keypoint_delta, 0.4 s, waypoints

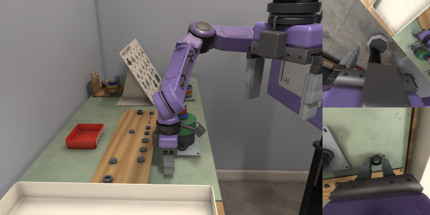R 10 473 632, -1 100 0, -6 0 -100, 31. L 189 168 395, 0 100 0, -51 0 86, 94. Base. Camera 500, -1 41 91, 100 3 0

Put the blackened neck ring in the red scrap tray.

R461462582501500494502500511 L500500501 B500500500
